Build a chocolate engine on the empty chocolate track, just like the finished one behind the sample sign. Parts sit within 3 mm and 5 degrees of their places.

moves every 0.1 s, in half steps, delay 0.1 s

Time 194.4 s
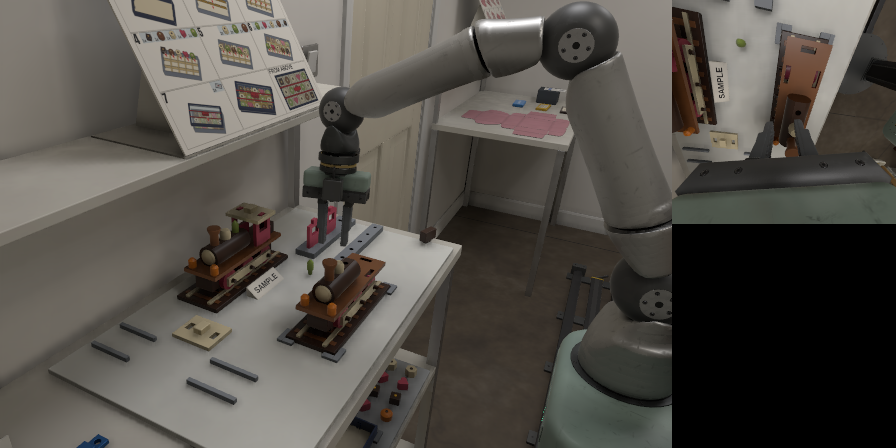C525 R502609467498599489597500478028e581516439

R467556599532498494500
R469562593531498493500
R472566582528500495500
R477564567526500496500
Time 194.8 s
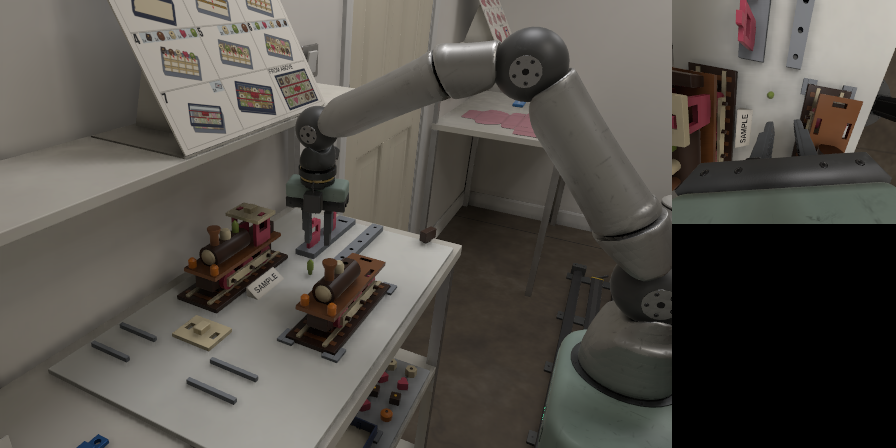C525 R495621488503599511598499478028e568525443

R485550544521500497500
R491534527515500498500
R497516512
R501506504504500501500
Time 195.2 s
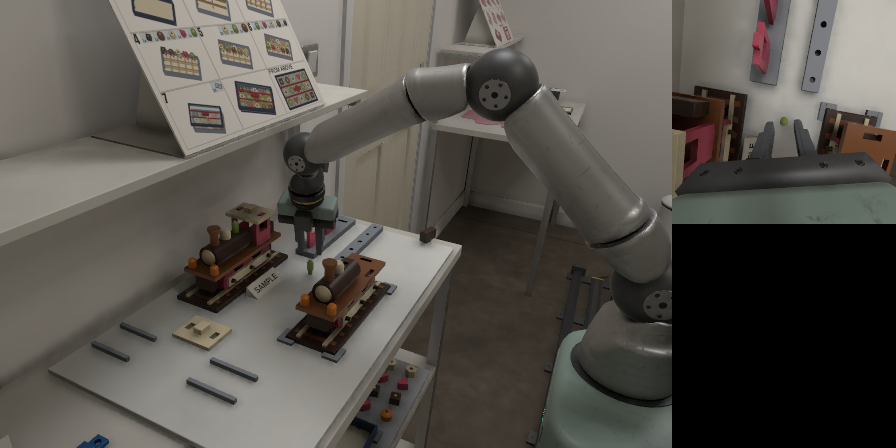C525 R492630496506597524598499478028e559532443

R500502500502500500500
hold
R500500500
hold
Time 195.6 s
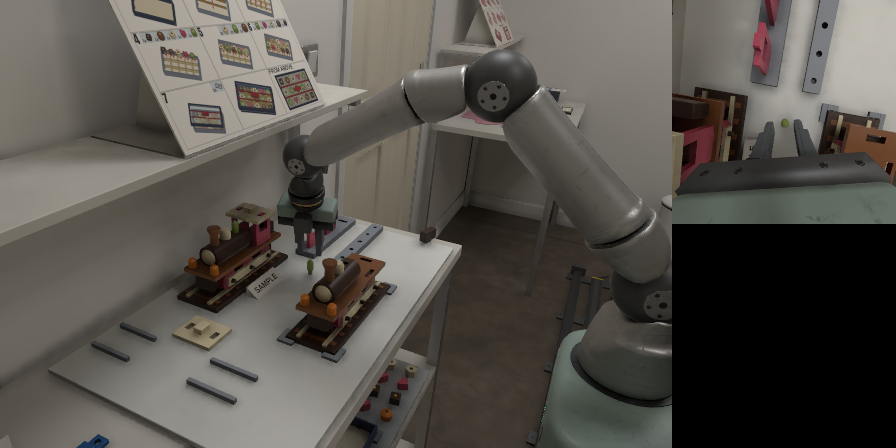C525 R492631497506597525598500478028e559533443

hold
hold
R500508500
R502518500
R501528502
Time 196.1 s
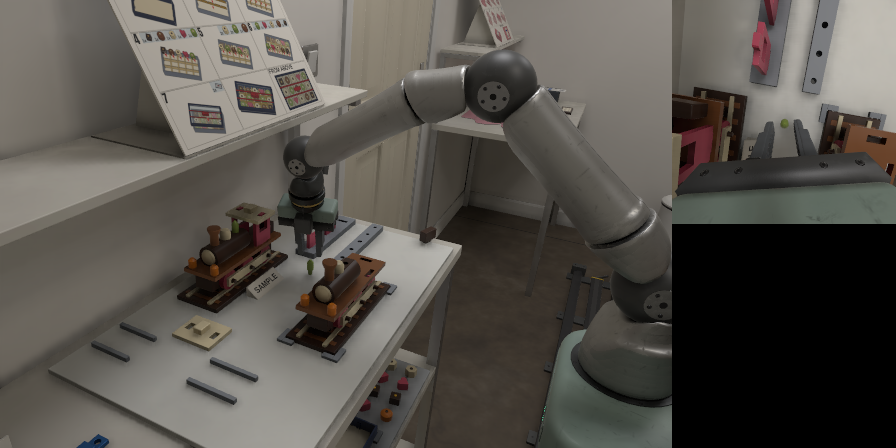C525 R492632497506597525598500478028e559533443

R501534502
R501530502
R500522502
R500512500
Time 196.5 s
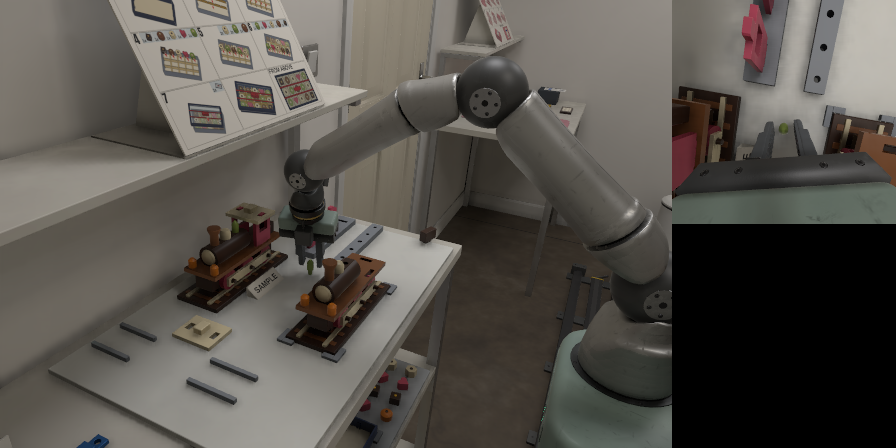C525 R492638497506597525598500478028e557535443

R500506500
R500502500
R500502500500500500481
hold
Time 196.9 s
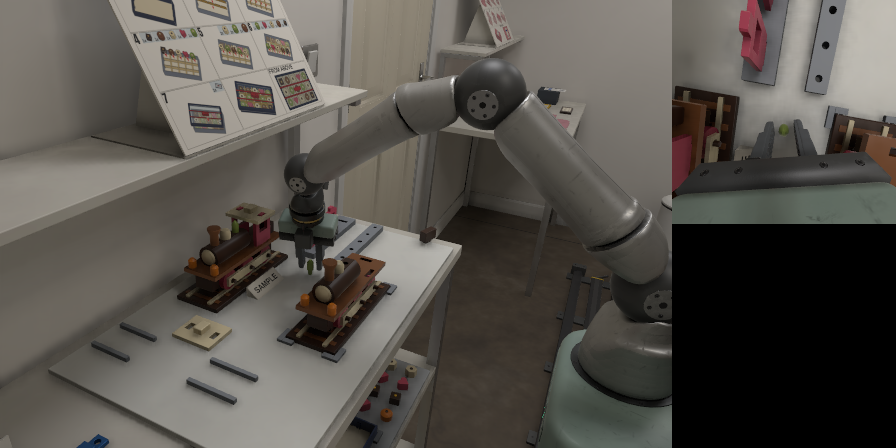C525 R492639497506597525598500478028e556536444

hold
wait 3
R500494500
R500484500
R500470498
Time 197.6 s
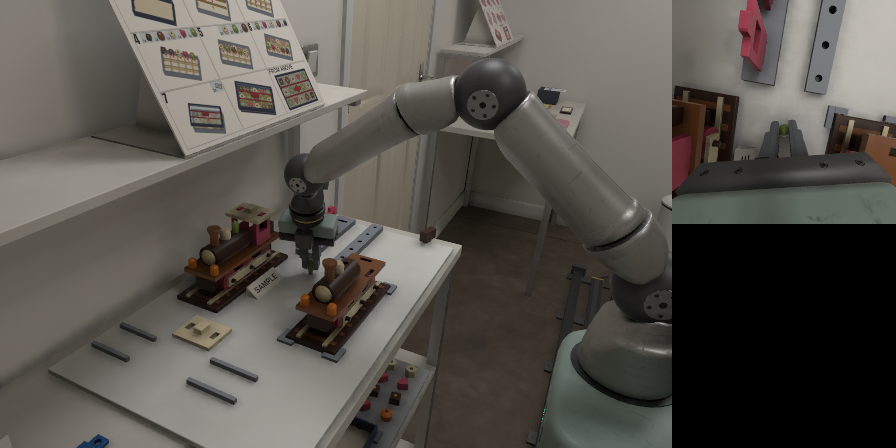C525 R492639497506597525598500478013e556536444

R503456495500498500500
R512440478500492500500
R521428456500488500500
R528428437500486500500
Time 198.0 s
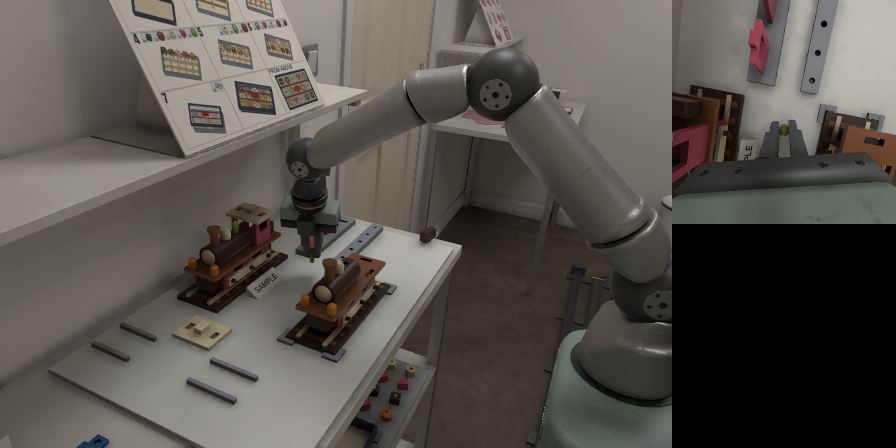C525 R493632496505597525598500480013e561530441

R534436430500486498500
R538446423499486498500
R540454419498486500500
R537466425500486500500
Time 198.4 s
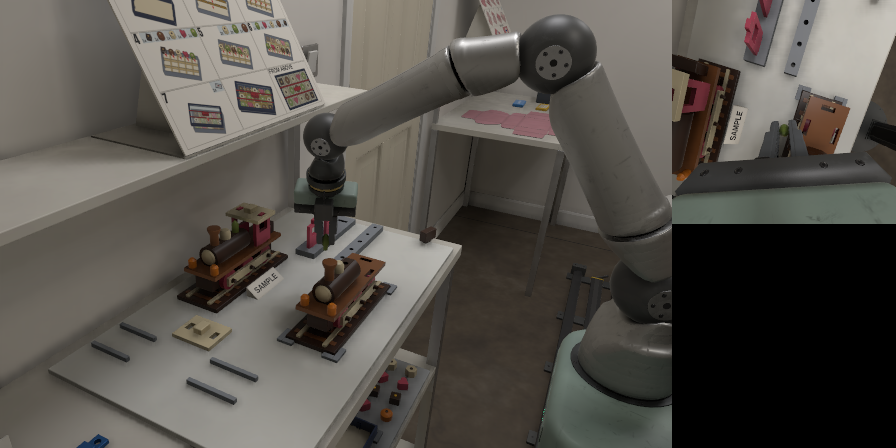C525 R501615480502597526600500492013e574519433

R533480432500486500500
R525496450499488498500
R516506469499490498500
hold
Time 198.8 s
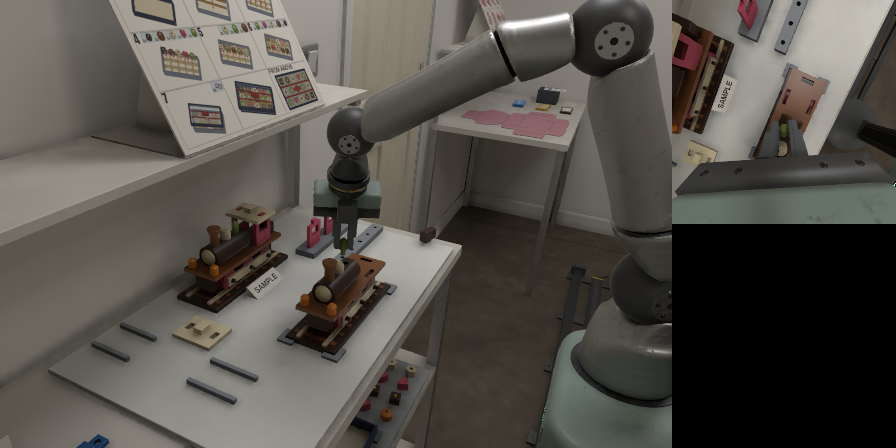C525 R508611466499597526600500502013e585513427

R501502496
hold
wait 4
R500502500
R500504500
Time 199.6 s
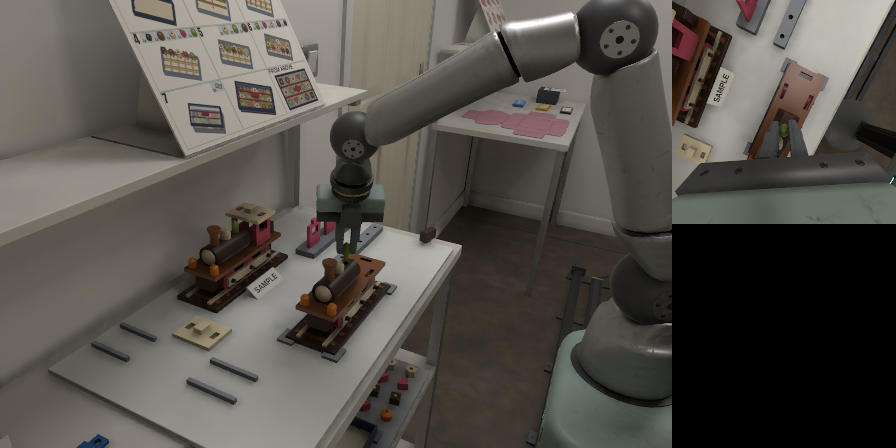C525 R509611464499597525600500504013e586512427

R500508500502500500500
R500510500
R500510500
R500510500
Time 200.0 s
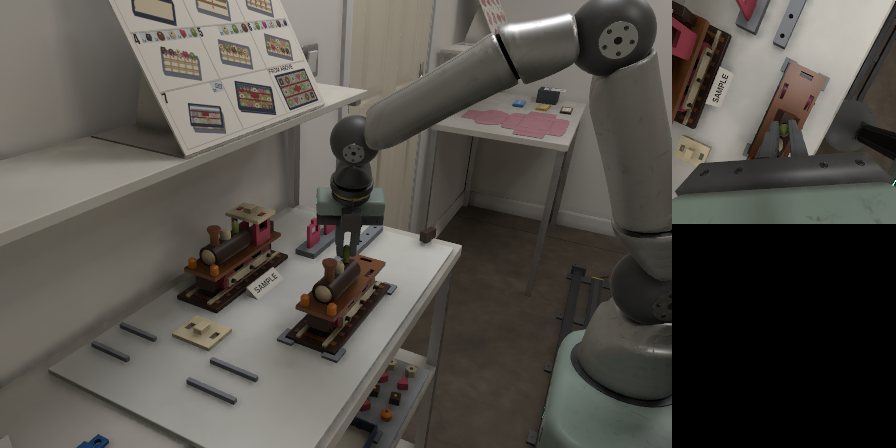C525 R509613464499596526600500504013e585513427

R500512500
R500514500
R500510500
R500506500
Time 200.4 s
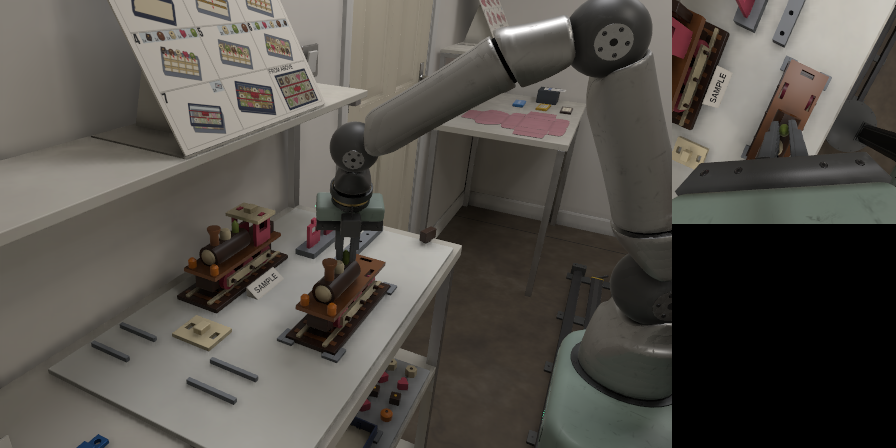C525 R509616464499596526600500504013e584513427

hold
hold
hold
R502500500500500500510
